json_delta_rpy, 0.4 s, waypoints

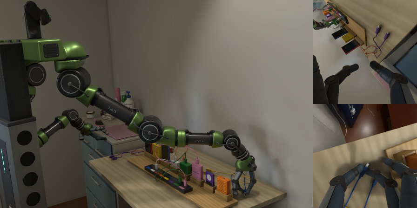R 563 -738 33, -18 -14 -97, -90 42 11, 23, tips 0 -11 148, 12 51 146, -12 7 145. L 438 134 127, 58 -70 -41, 25 63 -73, 66, tips 0 20 145, 12 -104 128, -12 -21 146. Base. Camera -608 -1476 748, 66 72 -23, 73 -68 -5

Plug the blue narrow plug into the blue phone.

{"right": {"position": {"x": -33.1, "y": -42.6, "z": 14.0}, "grip": 0.05, "thumb": {"thumb_x": 0.0, "thumb_y": 8.2, "thumb_z": -4.0}, "index": {"index_x": 0.0, "index_y": 1.0, "index_z": 0.5}, "middle": {"middle_x": 0.0, "middle_y": -18.9, "middle_z": -12.2}}, "left": {"position": {"x": -0.1, "y": 0.6, "z": -0.2}, "rotation": {"roll": 0.0, "pitch": 0.0, "yaw": 0.1}, "index": {"index_x": 0.0, "index_y": 0.4, "index_z": -0.1}, "middle": {"middle_x": 0.0, "middle_y": -1.3, "middle_z": -0.1}}, "base": {"forward": 0.0, "left": 0.1, "turn_left": 0.1}}
